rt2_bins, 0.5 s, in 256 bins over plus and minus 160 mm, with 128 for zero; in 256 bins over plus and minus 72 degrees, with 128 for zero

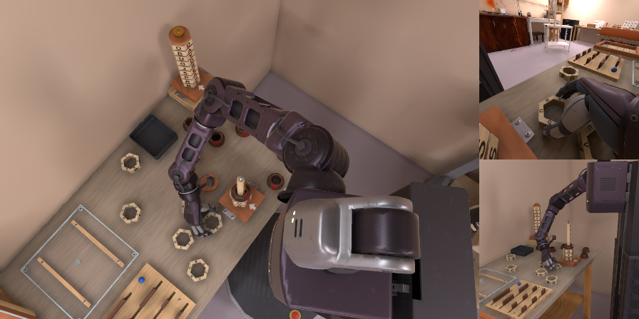R 286 -88 18, -56 11 -82, 18 98 0, 56, tips 13 4 105, 20 73 105, 5 73 105, -9 34 55, -17 33 50. Base. Camera 177 49 1083, 5 -31 -95, -99 -14 0

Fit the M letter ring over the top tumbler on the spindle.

0 128 128 146 128 128 128 132 129 136 127 128 122 128 128 123 127 128 128 124 128 128 125 128 128 128
